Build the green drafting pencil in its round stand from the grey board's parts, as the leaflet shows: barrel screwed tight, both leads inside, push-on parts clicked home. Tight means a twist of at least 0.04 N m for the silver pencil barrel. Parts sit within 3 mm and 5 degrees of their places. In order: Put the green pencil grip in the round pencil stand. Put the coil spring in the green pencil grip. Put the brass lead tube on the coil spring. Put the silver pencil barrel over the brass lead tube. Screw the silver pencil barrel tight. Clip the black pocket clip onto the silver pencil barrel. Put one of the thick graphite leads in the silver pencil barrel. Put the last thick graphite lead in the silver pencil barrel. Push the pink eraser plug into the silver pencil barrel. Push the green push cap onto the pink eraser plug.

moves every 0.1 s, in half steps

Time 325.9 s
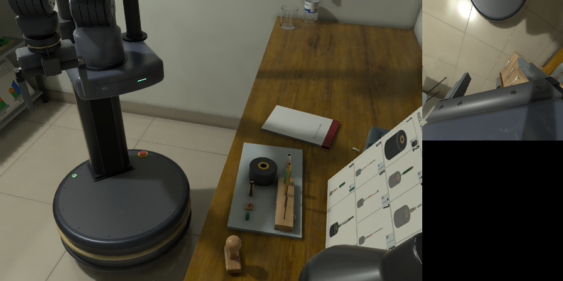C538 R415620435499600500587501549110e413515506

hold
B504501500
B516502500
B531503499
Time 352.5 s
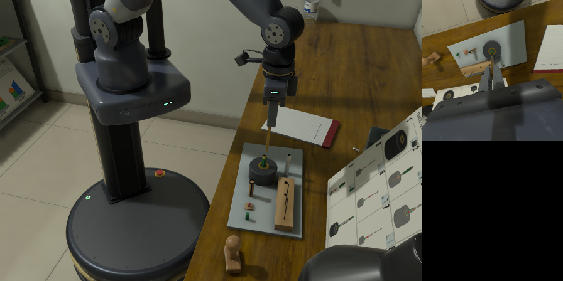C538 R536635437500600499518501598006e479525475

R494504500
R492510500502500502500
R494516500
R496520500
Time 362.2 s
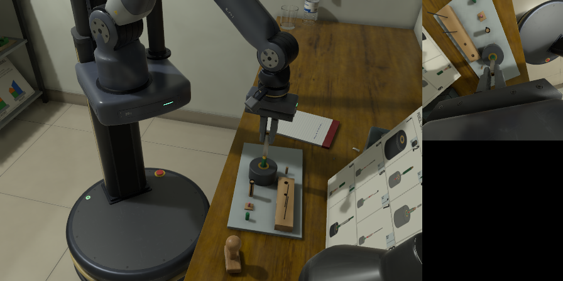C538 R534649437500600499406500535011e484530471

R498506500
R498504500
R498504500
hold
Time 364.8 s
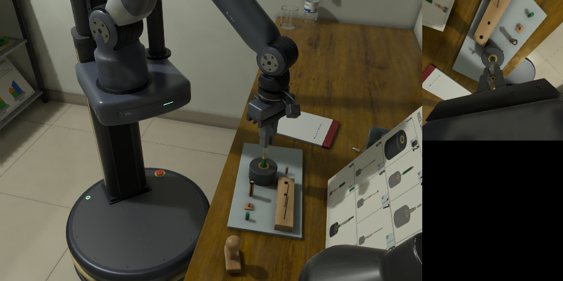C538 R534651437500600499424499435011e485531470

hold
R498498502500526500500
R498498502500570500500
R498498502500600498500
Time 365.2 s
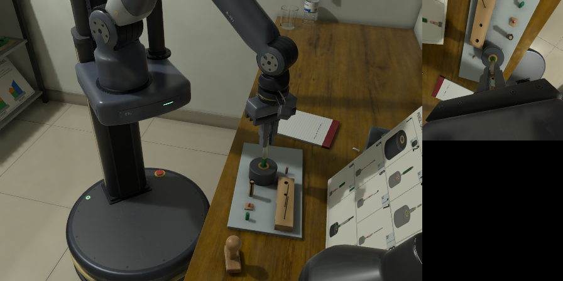C538 R534651437500600499407500464011e485531470

R498498502500610498500
R498498502500610500500
R498498502502612500500
R500498502502610498500
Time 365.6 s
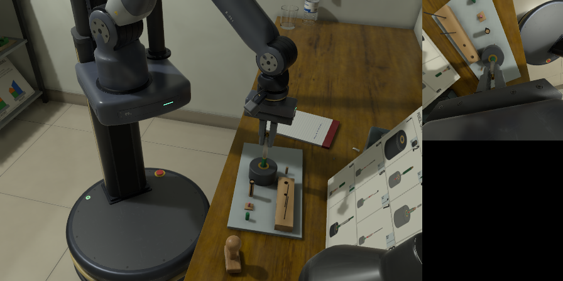C538 R534651437500600499410500543011e485531470

R500498502500610498500
R500498502500612500500
R500498500500612498500
R500498500500612498500
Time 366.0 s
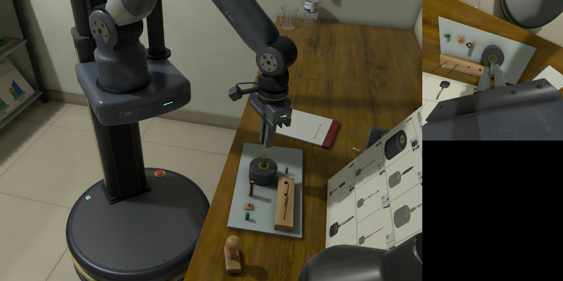C538 R534651437500600499472501596011e485531470

R500498500500612498500
R500498500500610498500
R500498500500612498500
R502498500500610498500
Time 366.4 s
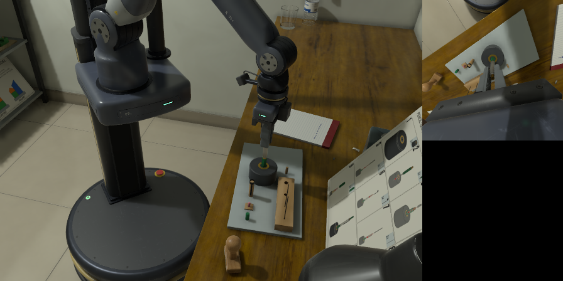C538 R534651437500600499552501586011e485531470

R500498498500608498500
R500498498500608498500
R500498498500612498500
R500498498500612498500
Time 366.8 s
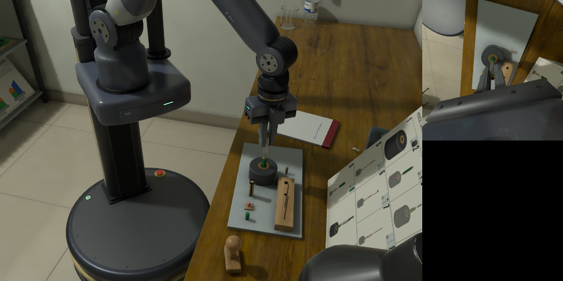C538 R534651437500600500598500521011e485531470

R500498498498612498500
R500498498498610500500
R500498498500610500500
R498498498500612498500
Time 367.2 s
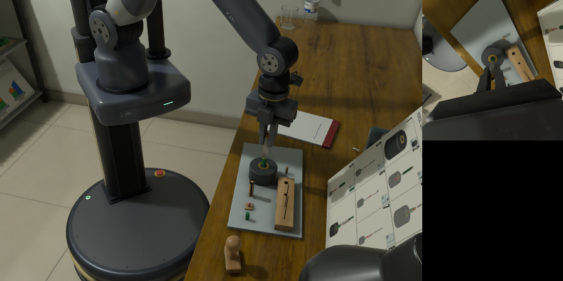C538 R534651437500600500582500442011e485531470

R498498498498612498500
R498498498498610500500
R498498500500610500500
R498498500500610498500
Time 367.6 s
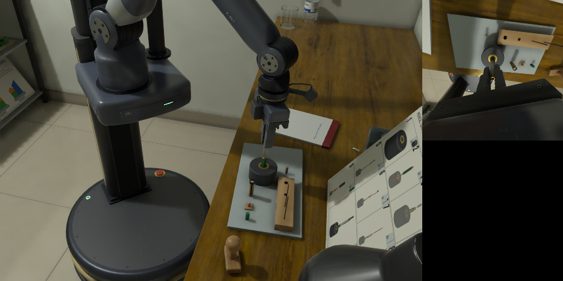C538 R534651437500600500512500401011e485531470

R498498500498610498500
R498498500500586500510
R498498500500542500507
hold
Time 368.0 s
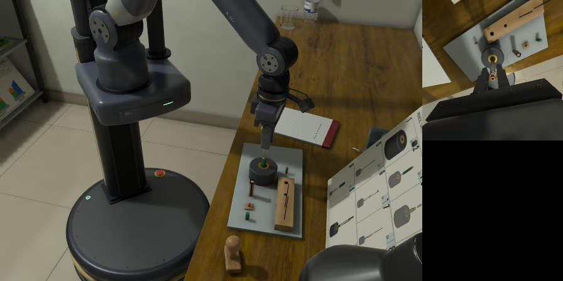C538 R534651437500600499463499407018e485531470

hold
R498500500500474500500
R498500500500430500500
R498498500500400500500
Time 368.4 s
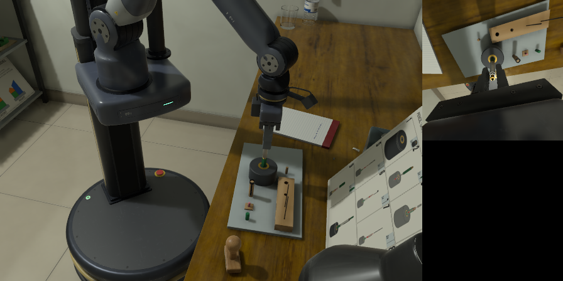C538 R534651437500600499497499400018e485531470

R496498502500390500500
R498498502500392500500
R498498500500388500500
R498498500500390500500
